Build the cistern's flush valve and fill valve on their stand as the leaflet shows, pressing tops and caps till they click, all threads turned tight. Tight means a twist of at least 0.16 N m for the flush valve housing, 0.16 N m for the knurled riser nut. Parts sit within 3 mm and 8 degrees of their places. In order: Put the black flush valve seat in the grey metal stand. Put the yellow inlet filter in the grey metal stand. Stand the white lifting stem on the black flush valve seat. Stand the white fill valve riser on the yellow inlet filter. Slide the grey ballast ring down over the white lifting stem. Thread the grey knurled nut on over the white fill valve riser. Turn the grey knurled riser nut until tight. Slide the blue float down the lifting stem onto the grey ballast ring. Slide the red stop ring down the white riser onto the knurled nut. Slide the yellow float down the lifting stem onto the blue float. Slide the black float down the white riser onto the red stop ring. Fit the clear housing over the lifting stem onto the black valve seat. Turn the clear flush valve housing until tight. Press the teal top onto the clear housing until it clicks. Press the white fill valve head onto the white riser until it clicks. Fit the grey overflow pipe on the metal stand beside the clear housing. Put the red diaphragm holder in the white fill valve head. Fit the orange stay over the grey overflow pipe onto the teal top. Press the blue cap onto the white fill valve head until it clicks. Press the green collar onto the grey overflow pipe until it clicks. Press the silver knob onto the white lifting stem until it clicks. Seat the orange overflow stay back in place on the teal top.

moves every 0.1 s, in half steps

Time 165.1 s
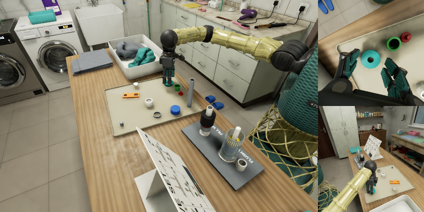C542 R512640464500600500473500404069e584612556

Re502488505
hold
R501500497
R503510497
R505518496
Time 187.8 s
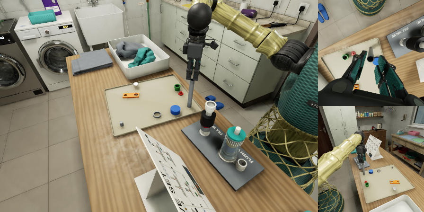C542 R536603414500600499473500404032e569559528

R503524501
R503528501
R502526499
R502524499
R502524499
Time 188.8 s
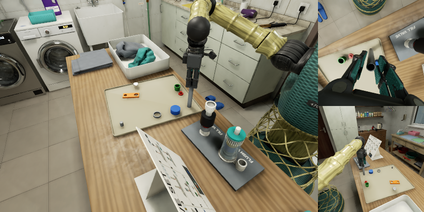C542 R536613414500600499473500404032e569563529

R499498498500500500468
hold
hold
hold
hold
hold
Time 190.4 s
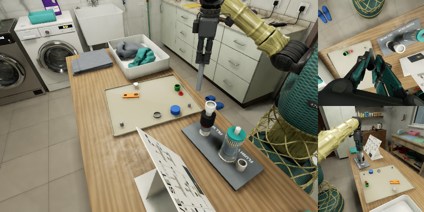C542 R542576400500600500477500403017e571541513

R531438422500494500500e504442432
R533444419500494500500e504444428
R534452414498492501500e504448426
R535458412498492501500e505454423
R536466411500492500500e505460419
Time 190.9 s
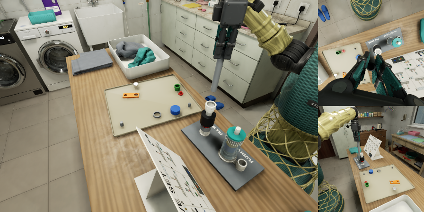C542 R551561377500600500484500401017e572525492

R537472406499492498500e507464418
R537482406497492499500e506468416
R538492406498492501500e504474417
R538504404498492501500e503480415
R536518405498492501500e502486418
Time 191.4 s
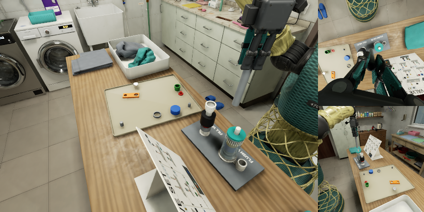C542 R561557351500600500491500400017e574517468

R535536412498492501500e498494424
R532550422500492500500e495502430
R525570434500494500500e490512443
R520584447498496501500e485518456
R513594466497496499500e480524472
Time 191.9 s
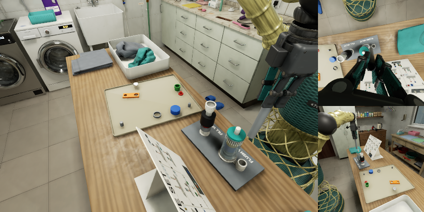C542 R569572330500600501498501400017e572518449

R508598479e476526482
R502586490e479524492
R501570497e483520497
R501550502e487516500
R499536503e491510500
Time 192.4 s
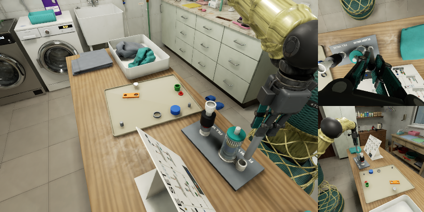C542 R570594327500600500499500400017e567524446

R501518502e496506500
hold
R500498500
hold
R500500500
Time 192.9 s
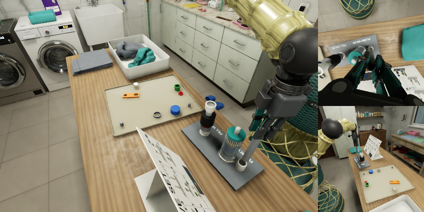C542 R570596327500600500499500400017e567524446

hold
R503500501
hold
R500500500
hold
hold
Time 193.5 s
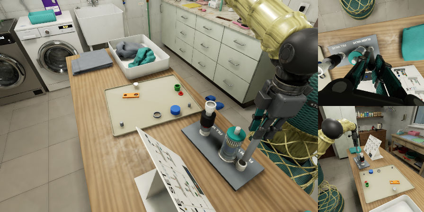C542 R570596327500600500499500400017e567524446

R498516501
R496530500
R496530500
R498522501
R501522502e491510500
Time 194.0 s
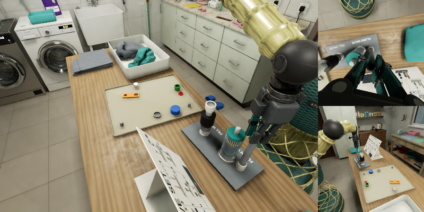C542 R569602328500600500499500400017e566526446

R500528500e490512498
R500528500e492510497
R500520500e495506498
R500514500e497504497
R500512500e499504498
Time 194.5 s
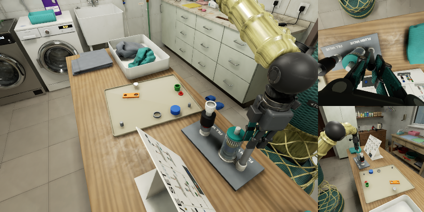C542 R569609328500600500499500400017e564528445

Re499502498
R500502500501500502500
hold
R500502500
R500502500501500502514
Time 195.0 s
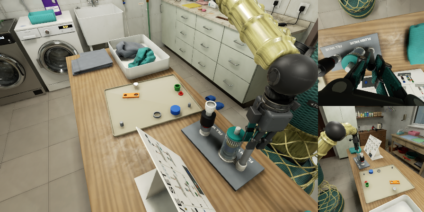C542 R569609328500600500499500400017e564528445

hold
hold
R502500499500500500500
R502496499
R500480500
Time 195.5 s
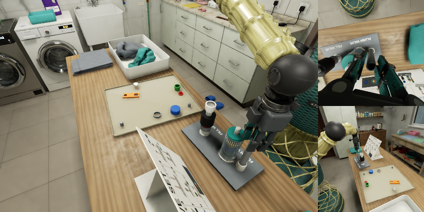C542 R569609328500600500499500400031e564528445

R500458500
R503432501e513484509
R499420507500498500493e512484517
R486430537500486500500e504490542
R474446569500474500500e493504571
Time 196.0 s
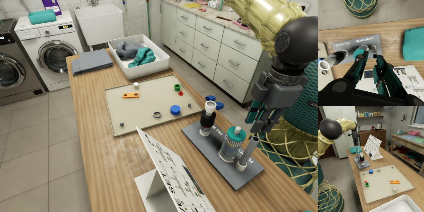C542 R567591333500600499506499400024e566524451

R466468590500468500500e485520588
R462488594502464499500e483530593
R464500595502462499500e483536593
R465506597503462501500e486540594
R463512598503464501500e488546594
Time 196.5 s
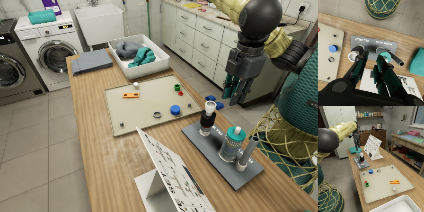C542 R558589357500600499537499407024e562533477

R462516596502464499500e489550591
R464520595502462499500e492554589
R464524595502464499500e499554589
R464528595502464499500e501558585
R465530593503464501500e503562584
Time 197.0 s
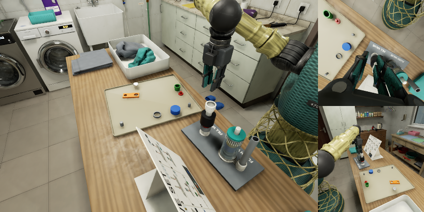C542 R547595386500600499569499428024e561548503

R464534591501464502500e506564581
R466538590502466499500e510566579
R466542590502466499500
R467544587503466501500
R469548587503468501500
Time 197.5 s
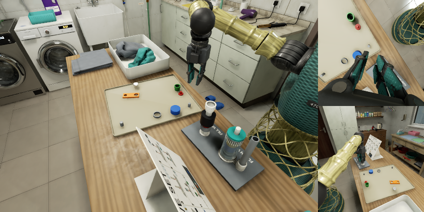C542 R537606411500600499589499454024e564566524

R470554584501468502500
R470560579500470500500
R472566574502472499500
R474574564503474501500
R479578556503478501500
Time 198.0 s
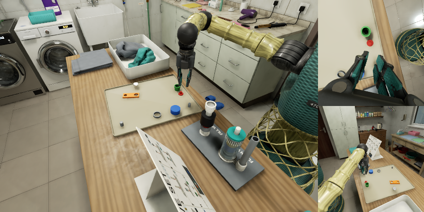C542 R530623430500600499597500478024e571585541

R487572539501486502500
R493562523501492502500
R496548511
R500534504500498500500
R502518499
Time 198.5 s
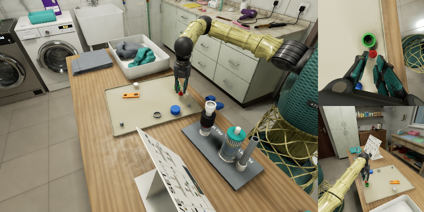C542 R528640437500600500599500486024e574594546

hold
hold
hold
R500498500
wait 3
R499498498
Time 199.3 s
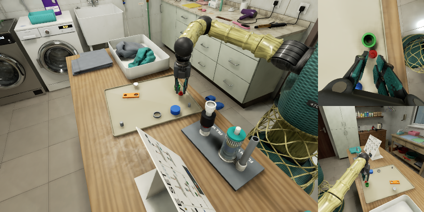C542 R527640437500600499599500486024e574594546

hold
hold
hold
R504510498
R505522498
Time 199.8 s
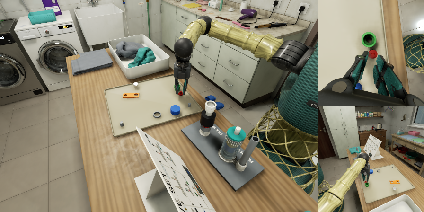C542 R527640436500600499599500486024e574594546

R504522498
R502514499
R502510499
R502508499
hold
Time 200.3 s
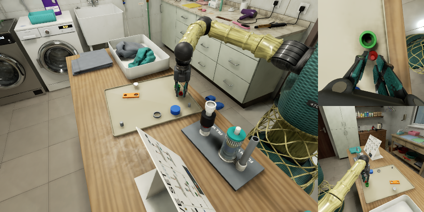C542 R528645436500600500599500486024e574595547

hold
R502498499500500500476
hold
hold
hold
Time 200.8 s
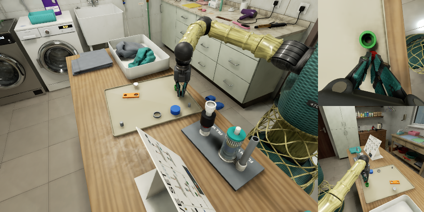C542 R528645436500600500599500486010e574595547

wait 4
R502500499
hold
hold
R503480497
R503456492500504500500
R504436476500516500500e485476481
R509424456502528499500
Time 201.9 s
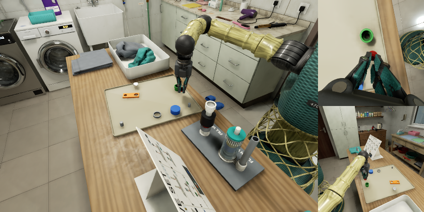C542 R529634433500600499597500477010e573592545

R511424438502542499500
R514422424500552500500
R515428416500556500500
R515434412500558500500
R516440409498560501500e472428425
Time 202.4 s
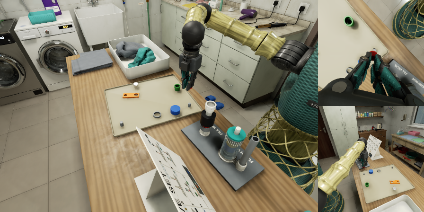C542 R532615411500600500574500432010e564572528

R517442407498562501500e476432423
R518446404498564501500e481430419
R518448404500564500500e486428416
R517452402500566500500e492428414
R516456405498566501500e496434414
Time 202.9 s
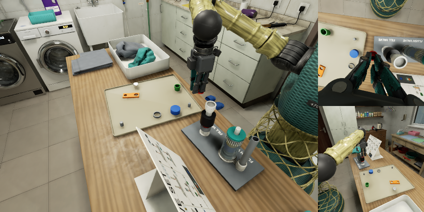C542 R536601387500600501526501403010e559552504

R516468418498556501500e500448428
R512478435498544501500e502460442
R507492453498532501500e501474458
R505500467498522501500e498484472
R503502483498512501500
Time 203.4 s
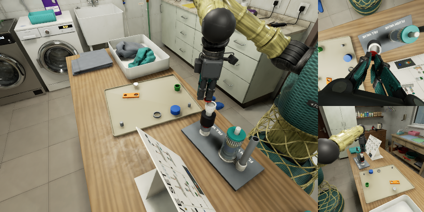C542 R539597370500600500486500401010e559541488

hold
hold
hold
R512504497
R523506496
